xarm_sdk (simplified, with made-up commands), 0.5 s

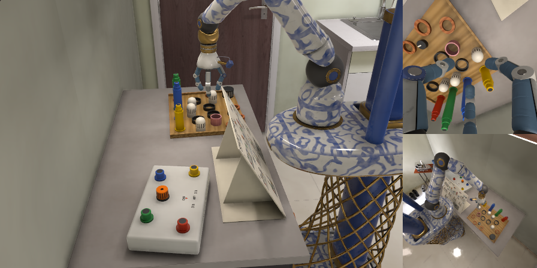R 401 -238 988, 0 0 -100, 93 37 1, 56, tips 0 -36 147, 31 18 147, -31 18 147. Base. Camera 494 1039 1552, -4 -86 -51, -100 6 -3
arm.set_servo_cartesian([400.9, -237.7, 988.4, 179.7, 0.0, 111.9])
arm.set_gripper_position(334)
arm.move_thumb(0.0, -36.0, 146.5)
arm.move_index(31.4, 17.9, 146.8)
arm.move_middle(-30.7, 18.1, 146.6)
base.move(0.0, 0.0, 0.0)

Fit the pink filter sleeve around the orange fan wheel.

arm.set_servo_cartesian([370.9, -285.2, 894.7, 179.9, 0.0, 107.3])
arm.set_gripper_position(333)
arm.move_thumb(0.0, -35.6, 146.5)
arm.move_index(31.5, 18.0, 146.7)
arm.move_middle(-30.6, 17.8, 146.5)
base.move(0.1, -0.2, 0.0)
